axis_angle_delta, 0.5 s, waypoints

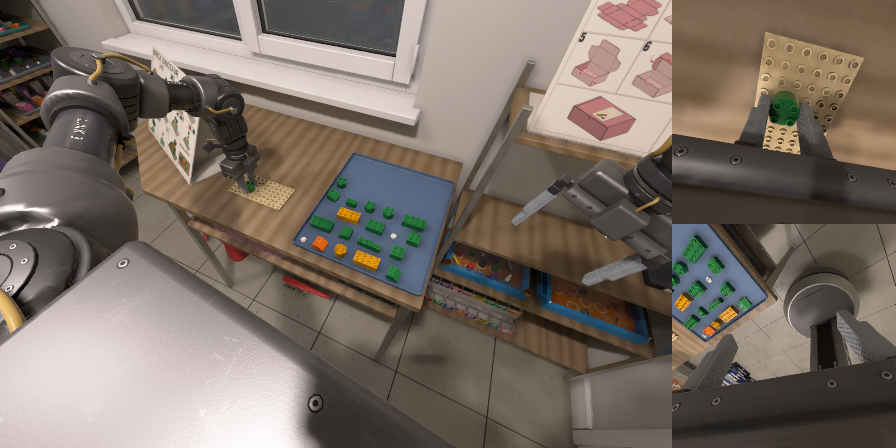R 467 -132 286, -5 21 -98, -32 -93 -19, 110. L 503 584 27, 0 0 -100, 100 8 0, 30. Camera 113 37 621, 53 31 -79, 51 -86 0

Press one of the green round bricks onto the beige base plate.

right position: 0.1 0.1 0.0; rotation: -0.68 0.73 0.00 0.1
left position: 0.0 0.1 -0.7; rotation: -0.67 0.73 0.13 0.1; gripper: 0.1
